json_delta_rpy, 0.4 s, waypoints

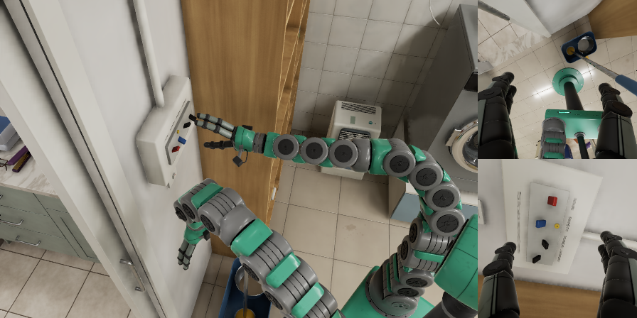R 698 38 1431, 88 48 0, -12 22 97, 126, tips 0 -75 146, 12 74 147, -12 74 147. L 559 214 1161, 0 0 -100, 0 -100 0, 126, tips 0 75 145, 12 -74 147, -12 -74 147. Camera 99 536 2242, 44 -47 -77, -73 -68 0

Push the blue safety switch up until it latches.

{"right": {"position": {"x": 0.4, "y": 6.1, "z": 3.2}, "rotation": {"roll": 2.8, "pitch": -2.2, "yaw": -1.6}, "thumb": {"thumb_x": 0.0, "thumb_y": 0.2, "thumb_z": 0.1}, "index": {"index_x": 0.0, "index_y": -0.1, "index_z": 0.1}, "middle": {"middle_x": 0.0, "middle_y": -0.1, "middle_z": 0.1}}, "left": {"position": {"x": 0.1, "y": 0.0, "z": 0.1}}}
